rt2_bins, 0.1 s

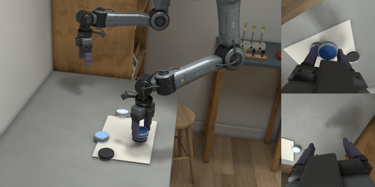R 400 -294 186, 0 0 -100, 0 -100 0, 94. L 318 243 87, 0 0 -100, 90 45 0, 63. Base. Camera 942 1571 1009, -37 -81 -46, -92 38 7

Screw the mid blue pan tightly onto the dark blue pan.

0 128 128 128 128 128 128 0 120 118 129 128 128 164 113 128 128 128
